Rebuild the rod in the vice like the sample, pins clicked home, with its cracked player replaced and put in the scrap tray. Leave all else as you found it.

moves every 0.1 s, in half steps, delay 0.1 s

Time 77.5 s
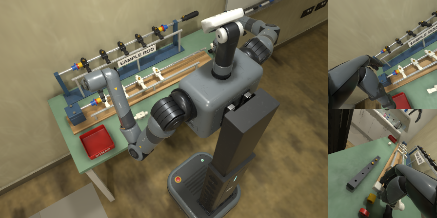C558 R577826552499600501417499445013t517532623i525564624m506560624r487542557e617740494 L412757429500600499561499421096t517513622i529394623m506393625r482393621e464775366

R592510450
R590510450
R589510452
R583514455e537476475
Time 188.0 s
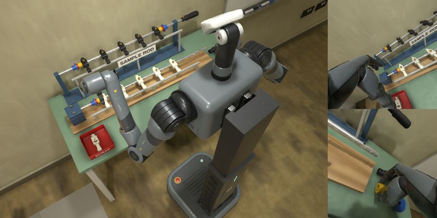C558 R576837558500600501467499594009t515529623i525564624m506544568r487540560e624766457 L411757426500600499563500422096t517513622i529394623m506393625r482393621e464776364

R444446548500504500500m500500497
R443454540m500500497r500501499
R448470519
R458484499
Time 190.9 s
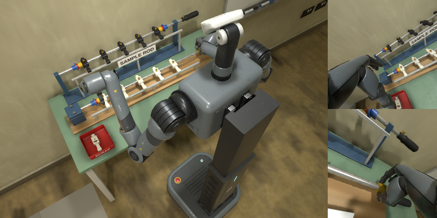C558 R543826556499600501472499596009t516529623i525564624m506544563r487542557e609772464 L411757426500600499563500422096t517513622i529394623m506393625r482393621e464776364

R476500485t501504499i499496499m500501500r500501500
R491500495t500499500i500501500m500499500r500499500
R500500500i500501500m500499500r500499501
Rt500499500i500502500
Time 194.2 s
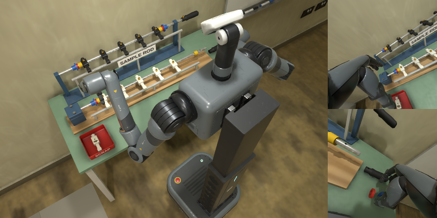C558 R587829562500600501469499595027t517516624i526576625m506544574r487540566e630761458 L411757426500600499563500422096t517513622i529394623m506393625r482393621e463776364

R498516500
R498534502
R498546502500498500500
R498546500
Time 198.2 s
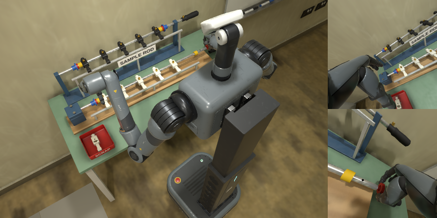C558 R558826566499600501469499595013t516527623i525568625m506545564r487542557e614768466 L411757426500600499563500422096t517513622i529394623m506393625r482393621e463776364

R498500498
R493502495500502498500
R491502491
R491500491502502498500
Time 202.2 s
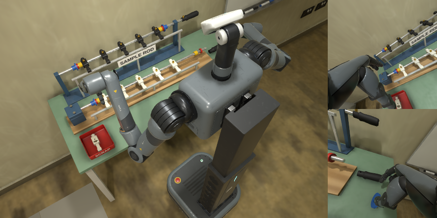C558 R597829570470594484468507595026t517517623i526575625m506544574r487540567e627756470 L411757426500600499563500422096t517513622i529394623m506393625r482393621e464776364

R527508505
R508502501
hold
hold
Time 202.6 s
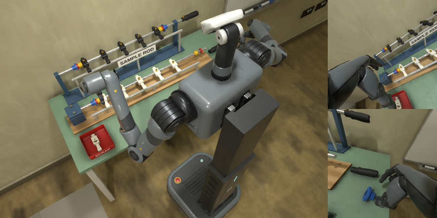C558 R604831572465592481468508594026t517517623i526575625m506544574r487540567e624755475 L411757426500600499563500422096t517513622i529394623m506393625r482393621e464776364

hold
hold
R495516493500506500500
R490530485500510500500
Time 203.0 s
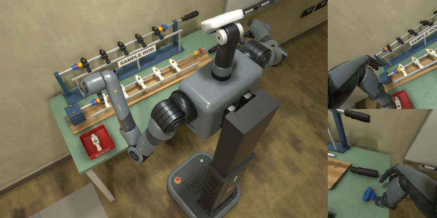C558 R604831572466592481468508594026t517517623i526575625m506544574r487540567e624755475 L411757426500600499563500422096t517513622i529394623m506393625r482393621e464776364

R485540480500510500500
R486540484502510500500
R486538488
R489530493
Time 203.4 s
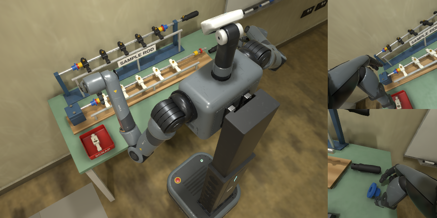C558 R602838569465592484475508596026t517517623i526575625m506544575r487540567e623759471 L411757425500600499563500422096t517513622i529394623m506393625r482393621e464776364

R494516497
R498506498
hold
R500500500
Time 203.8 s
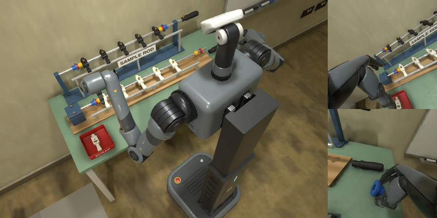C558 R600843568464592484475507597026t517517623i526575625m506544574r487540567e621761471 L411757426500600499563500422096t517513622i529394623m506393625r482393621e464776364

hold
hold
R500502500t500505500i499496500
Rt500511500i499491500
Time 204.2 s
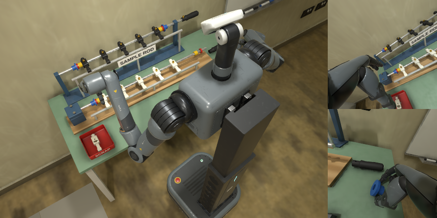C558 R600843568464592484475507597026t517517623i526575625m506544574r487540567e621761471 L411757426500600499563500422096t517513622i529394623m506393625r482393621e464776364

R500502498t500512500i499489500
Rt500511500i499489500
Rt501501500i500498500
R500500500t501508498i499491497m500500498r500500498
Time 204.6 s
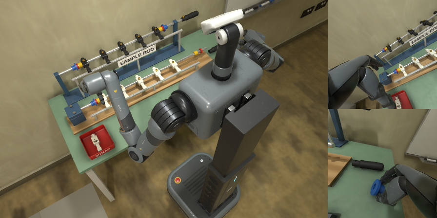C558 R600843568464592484475507597011t516527624i525567625m506544574r487540567e621761471 L411757426500600499563500422096t517513622i529394623m506393625r482393621e464776364

Rt503517494i499483493m500500497r500500497
Rt502521493i498480492
Rm500500497r500500497
Rt504523493i498480493m500500497r500500497
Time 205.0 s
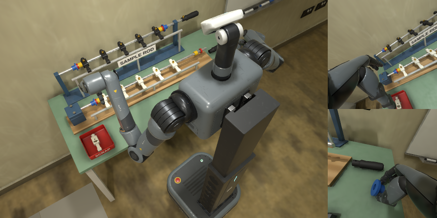C558 R600843568464592484475507597009t515528623i525564624m506544572r487540564e621761471 L411757426500600499563500422096t517513622i529394623m506393625r482393621e464776364

Rm500500497
R498494500t506522493m500500497r500500497
R492474501
R478458501501498494500i498479492m500500497r500501497
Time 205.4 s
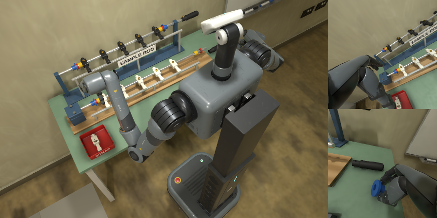C558 R600843568464592484476507597009t514529623i525564624m506544568r487540561e621761471 L411757426500600499563500422096t517513622i529394623m506393625r482393621e464776364

R448454503508496483500
R418456505513494476500m500500497r500501498
R396460505517492472500
R388464506516492470500
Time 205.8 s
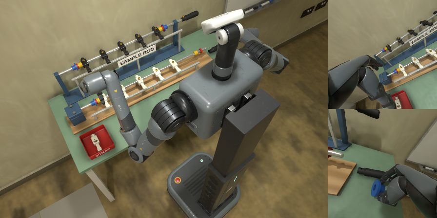C558 R590834569475596488474505596009t514529623i525564624m506544565r487541558e626760467 L411757426500600499563500422096t517513622i529394623m506393625r482393621e464776364

R388468504518492469500t507522493m500501499r500501499
R399472499517492472500
R424482490510494485500
R452490486503498496500
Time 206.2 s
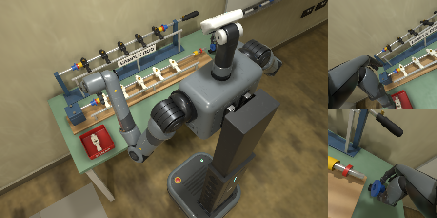C558 R568827570497600499469500595009t515529623i525564624m506545564r487542557e618765468 L411757426500600499563500422096t517513622i529394623m506393625r482393621e464776364

R481498490
R494500497
hold
hold
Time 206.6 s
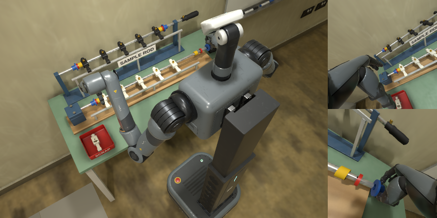C558 R561826568500600501468499595010t515529623i525564624m506545563r486542556e616767467 L411757425500600499563500422096t517513622i529394623m506393625r482393621e464776364

hold
hold
hold
hold
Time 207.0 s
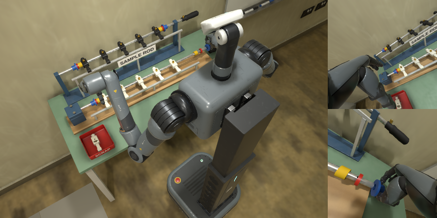C558 R561826568500600501468499595010t515529623i525564624m506545563r486542556e616767467 L411757426500600499563500422096t517513622i529394623m506393625r482393621e464776364

hold
hold
R498500500502504498500
R496500499502510498500
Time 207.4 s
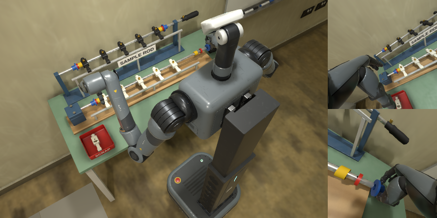C558 R561826568499600501468499595010t515529623i525564624m506545563r486542556e616767467 L411757426500600499563500422096t517513622i529394623m506393625r482393621e464776364

R494500497502512498500
R491498495502508498500
R489498493
R491498493
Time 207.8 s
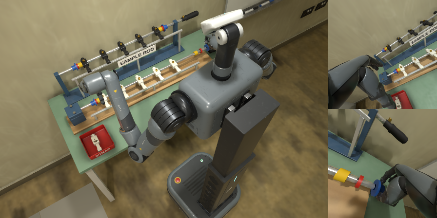C558 R560826567501600502475498597010t515529623i525564624m506545563r486542556e613769466 L411757426500600499563500422096t517513622i529394623m506393625r482393621e464776364

R491500495500502500500
R489502493
R489500495t507523492r500501500
R494500497
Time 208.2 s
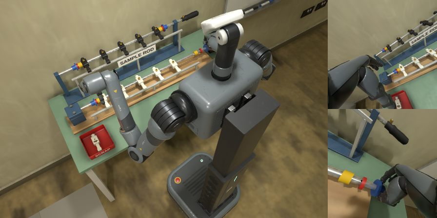C558 R558826566501600502476498597010t515529623i525564624m506545563r486542556e612770465 L411757426500600499563500422096t517513622i529394623m506393625r482393621e464776364

hold
hold
R478500489
R456500475
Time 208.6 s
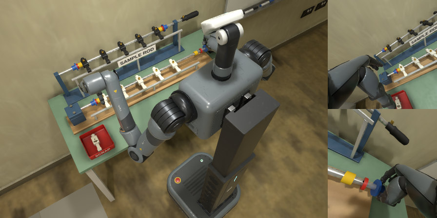C558 R558826565501600502476498597010t516529623i525564624m506545563r486543556e612770465 L411757426500600499563500422096t517513622i529394623m506393625r482393621e464776364

R439500466
R433502462
R430502461
R430502461
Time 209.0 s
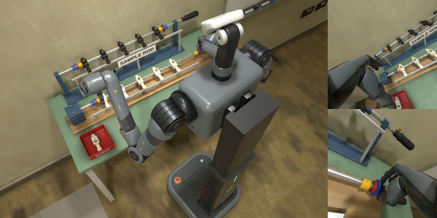C558 R546825559501600502476498597010t516528623i525564624m506545563r486543556e608773463 L411757425500600499563500422096t517513622i529394623m506393625r482393621e464776364

R430502461
R431502463
R430502461
R432502460
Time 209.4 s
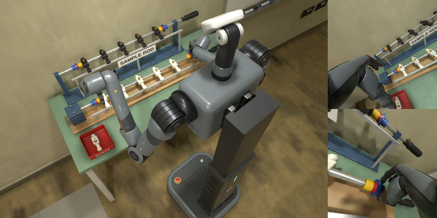C558 R532826550501600502476498597010t516528623i525564624m506545563r486543556e600776460 L411757425500600499563500422096t517513622i529394623m506393625r482393621e464776364

R439502467
R455502476
R474502485
R489502495
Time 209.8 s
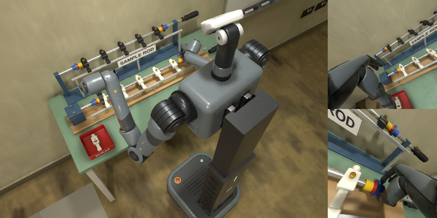C558 R520826543502600502476498597010t516528623i525563624m506545563r486543556e594778459 L411757425500600499563500422096t517513622i529394623m506393625r482393621e464776364

hold
hold
hold
R496502499
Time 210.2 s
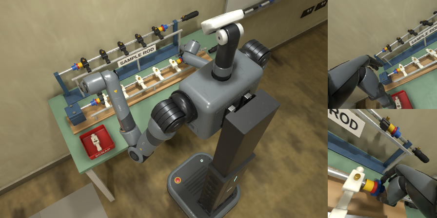C558 R519826542501600502476498597010t516528623i525563624m506545563r486543556e593779459 L411757425500600499563500422096t517513622i529394623m506393625r482393621e464776364

R492502497
R489502495
R489500495
R487502496
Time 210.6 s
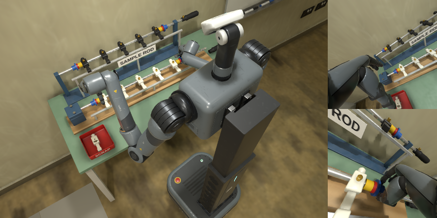C558 R517826541501600502476498597010t516528623i525563624m506545563r486543556e592779458 L411757425500600499563500422096t517513622i529394623m506393625r482393621e464776364

R487502496
R500500500t503512497i499490497
Rt501500500i500500501
Rt501499500i500501500
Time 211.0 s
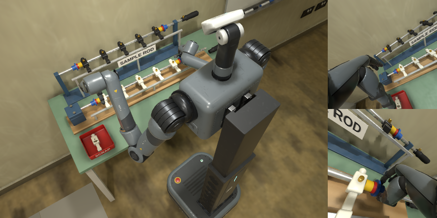C558 R517826541501600502476498597010t516528623i525564624m506545563r486543556e591779458 L411757426500600499563500422096t517513622i529394623m506393625r482393621e464776364

Rt501499500i500501500
Rt501499500i500502499
Rt501498500i500503500
Rt501491500i501509500m500499504r500498504
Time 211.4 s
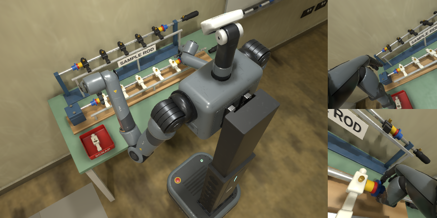C558 R516826541501600502476498597014t516525624i525566624m506545563r486543556e591779458 L411757426500600499563500422096t517513622i529394623m506393625r482393621e464776364

Rt501491500m500500506r500497506
Rt500494500m500500506r500498507
R500496500t500498500m500500506r500499506
R500478500m500500505r500500504
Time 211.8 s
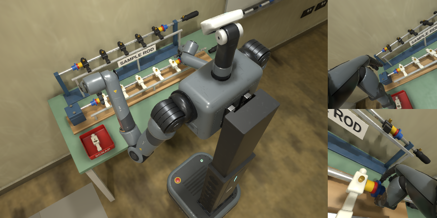C558 R516826541502600502476498597026t517517624i526574625m506545569r487540563e591779458 L411757426500600499563500422096t517513622i529394623m506393625r482393621e464776364

R500460500m500499504
R502456500r500500501
R502462500r500500501
R500478500m500500501
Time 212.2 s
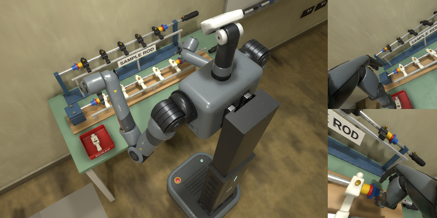C558 R516818541501600502476498597026t517517624i526575625m506544574r487540566e592779459 L411757426500600499563500422096t517513622i529394623m506393625r482393621e464776364

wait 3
R500500500
Rt500499500i500503501m500500501
Rt500492501i501511502m500502513
Rt500482501i502520501m500514534
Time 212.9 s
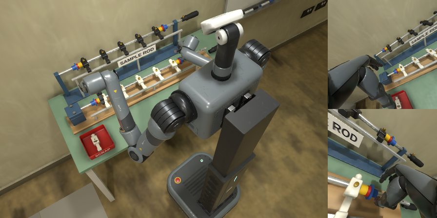C558 R516816541501600502476498597026t517517624i526575625m506544575r487540567e592779459 L411757426500600499563500422096t517513622i529394623m506393625r482393621e464776364

Rt501477500i502526498m500544546
Rt500478498i502518498m500554535
Ri501510498m500548515
Ri500504499m500526502
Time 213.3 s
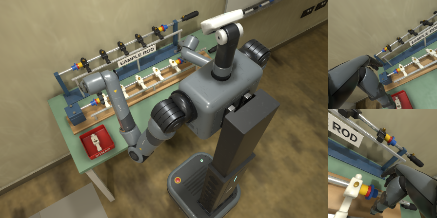C558 R516816541501600502476498597081t517494624i529602625m506580623r487540567e592779459 L411757426500600499563500422096t517513622i529394623m506393625r482393621e464776364

Rt500497499m500512499
Rt501500500i500499500m500501500
R504492501t500506502i499493501m500492500
R511480507500498500500t500511502i499488501m500488500
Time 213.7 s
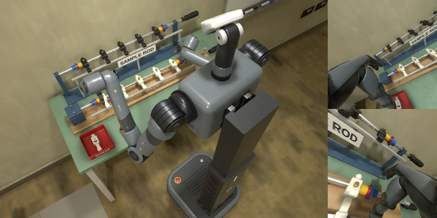C558 R516816541501600502476498597096t517487622i529605624m506606625r487540567e592779459 L411757426500600499563500422096t517513622i529394623m506393625r482393621e464776364

R529482518500496500500t500513501i499490499m500489499
R551494534500494500500t500512500m500488500
R570506545500490500500t500509499i500494499m500488500
R581512552498488502500t500511500i499491500m500488500
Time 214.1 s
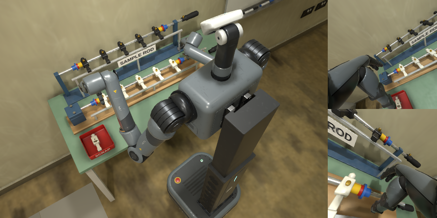C558 R522813545502600502473498596073t517501624i528590625m506592624r487540567e595778460 L411757425500600499563500422096t517513622i529394623m506393625r482393621e464776364

R586514555498488502500t500502500i500498500m500499500
R588512557500488500500t500508500i500496500m500498500r500500499
R588512555500488500500t500502500i500498500m500497500r500500501e551470522
R588514555500488502500t500504500i500495500m500495500r500500501
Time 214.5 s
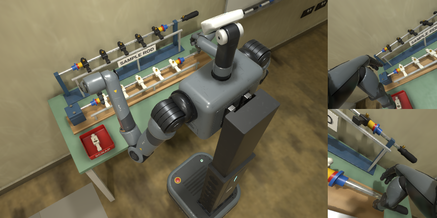C558 R540816557501600501464499593059t517509624i527585625m506584625r487540567e606773463 L411757426500600499563500422096t517513622i529394623m506393625r482393621e464776364

R586518557500488502500t500504500i500495500m500496500r500500501
R586524555500488500500i500498500r500500499
R581528552500490500500t500513499i500494500m500494499r500500497
R579532550500490500500t500501500i500499500m500499500r500500499
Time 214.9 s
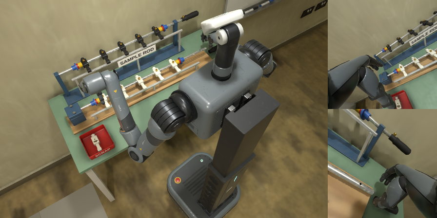C558 R559820569500600501456499590048t517514624i527580625m506579625r487540567e615767469 L411757426500600499563500422096t517513622i529394623m506393625r482393621e464776364

R568528544500490500500t500507499i500494499m500496499r500500499
R548520532500494500500t500495500i500501500m500502500r500500501
R528514517500496500500r500500501
Rm500503501
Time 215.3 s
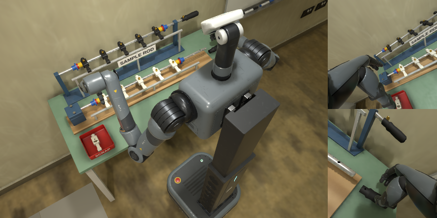C558 R573826578500600501450499586039t517520623i526575624m506575624r487540566e617761475 L411757426500600499563500422096t517513622i529394623m506393625r482393621e464776364

R502500500
hold
hold
R500504500
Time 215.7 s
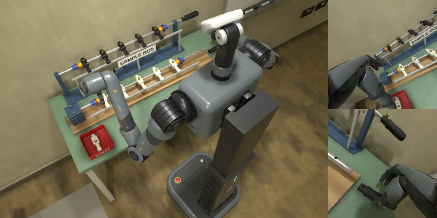C558 R574827579500600501449499586046t517516623i526578625m506578625r487540566e617761475 L411757426500600499563500422096t517513622i529394623m506393625r482393621e464776364

R498520500500498500500
R498538500500496500500
R498550500500494500500
R498552502
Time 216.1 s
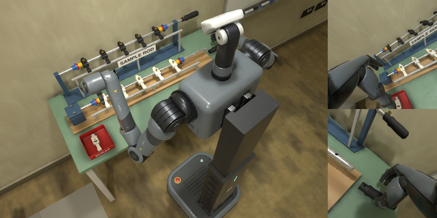C558 R574831579500600501448499585046t517516623i526578625m506578625r487540566e615762476 L411757426500600499563500422096t517513622i529394623m506393625r482393621e464776364

R500546502502498500500
R498534500
R500520498
hold
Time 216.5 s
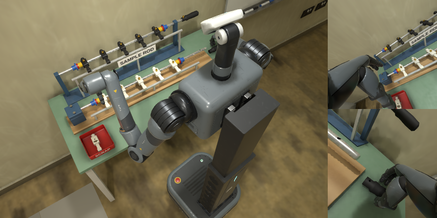C558 R574841579500600501446499584046t517516623i526578625m506578625r487540566e610763478 L411757426500600499563500422096t517513622i529394623m506393625r482393621e464776364

R500500500
hold
Rt500503500i500497500m500497500
R500502500t500509500i499492500m500491500
Rt500512500i499488500m500488500
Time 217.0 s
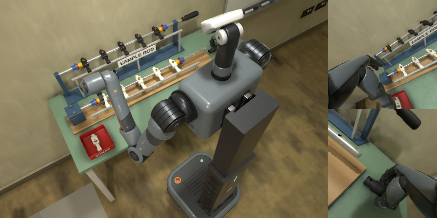C558 R574842579500600502446499584045t517516623i526577625m506578625r487540566e609763478 L411757426500600499563500422096t517513622i529394623m506393625r482393621e464776364

R500502500t500511500i499488500m500488500
Rt500497500i499494500m500494500
Rt501510498i500495499m500496498r500500499
Rt502523493i499491496m500491495r500500497
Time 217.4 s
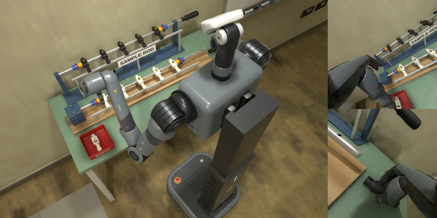C558 R574842579500600502446498584029t517522624i525568625m506568626r487540566e609763478 L411757426500600499563500422096t517513622i529394623m506393625r482393621e464776364

Rt504534488i499487495m500488494
Rr500500497
Rt503532489i499484495m500485494r500500497
Rt503531489
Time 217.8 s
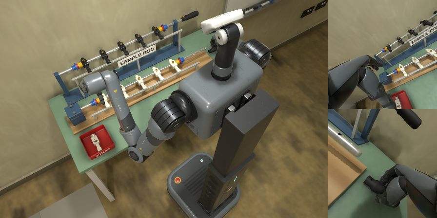C558 R574842579500600501446499584027t517525623i525568624m506568624r487540563e609763478 L411757426500600499563500422096t517513622i529394623m506393625r482393621e464776364

Rr500500497
hold
R500486498r500501497
R499462496
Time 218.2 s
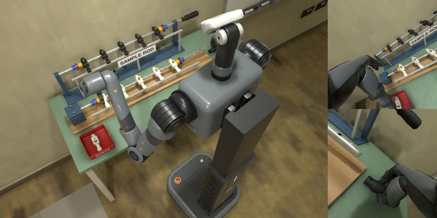C558 R574842579500600501446499584027t516525623i525568624m506568624r487540560e609763478 L411757426500600499563500422096t517513622i529394623m506393625r482393621e464776364

R496438488500502500500
R493424475500506500500t504531489r500501498
R484432468500508500500
R472458469
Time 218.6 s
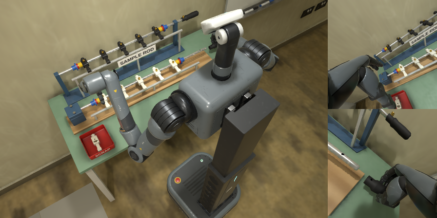C558 R573829576500600502448498586027t516525623i525568624m506568624r487542557e616763474 L411757426500600499563500422096t517513622i529394623m506393625r482393621e464776364

R471484480
R485496492
hold
hold
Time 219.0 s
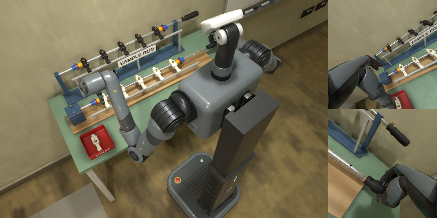C558 R568825572500600502449499586027t516525623i525568624m506568624r487542556e618764470 L411757426500600499563500422096t517513622i529394623m506393625r482393621e464776364

hold
hold
hold
hold
hold
